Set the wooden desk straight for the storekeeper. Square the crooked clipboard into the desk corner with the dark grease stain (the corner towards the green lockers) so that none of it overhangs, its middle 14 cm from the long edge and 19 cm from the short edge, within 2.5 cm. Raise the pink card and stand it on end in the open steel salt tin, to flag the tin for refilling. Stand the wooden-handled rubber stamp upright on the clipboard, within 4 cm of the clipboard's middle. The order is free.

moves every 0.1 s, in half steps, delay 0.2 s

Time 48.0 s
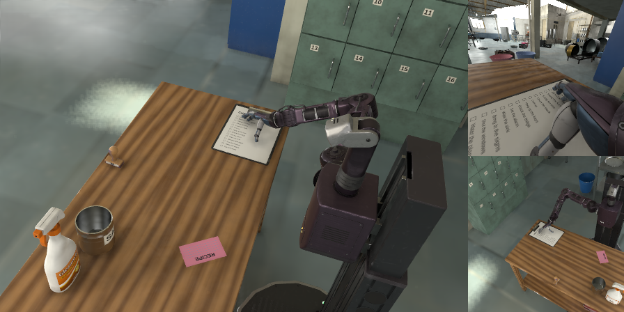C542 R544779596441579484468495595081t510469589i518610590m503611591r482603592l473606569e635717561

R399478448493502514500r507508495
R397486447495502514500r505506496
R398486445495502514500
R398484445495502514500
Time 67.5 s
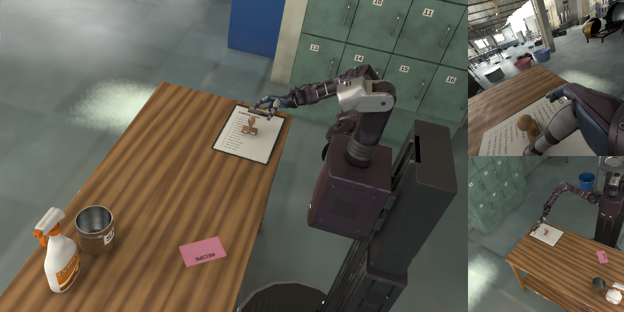C542 R556762604431556454453514587081t513489603i519589604m506589606r492534556l482533550e629691564

R459490439514466515500
R459494439514466515500
R461494438514466515500
R461494438514466515500
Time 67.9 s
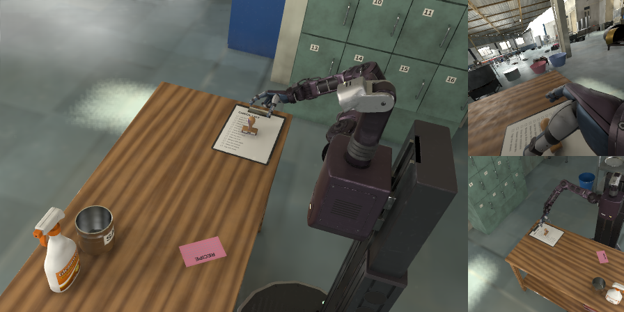C542 R551752595437555446436502577081t513489603i519589604m506589606r492534556l482533550e630689563

R459494439514466515500
R459494439514466515500
R461494438516466514500
R462494438516466514500
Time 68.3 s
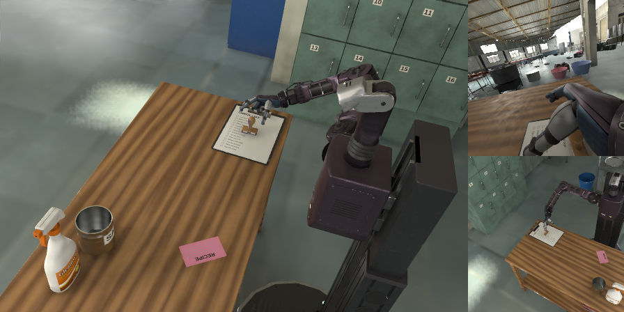C542 R544751584444555438422489561081t513489603i519589604m506589606r492534556l482533550e628692564

R462494436514466515500
R462494438514466515500
R462496436514466515500
R469498446512472513500
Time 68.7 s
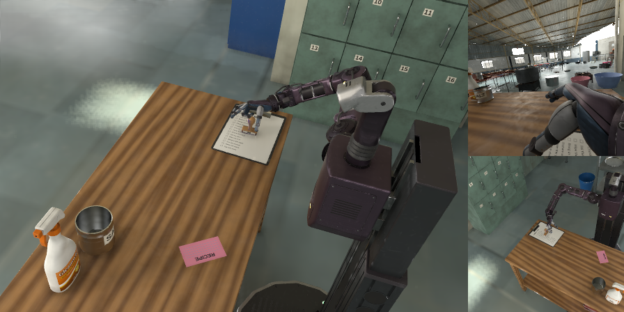C542 R537750571454557432411475538081t513489603i519589604m506589606r492534556l482533550e623695566

R483498467508484506500
hold
R499498498500500500500
hold
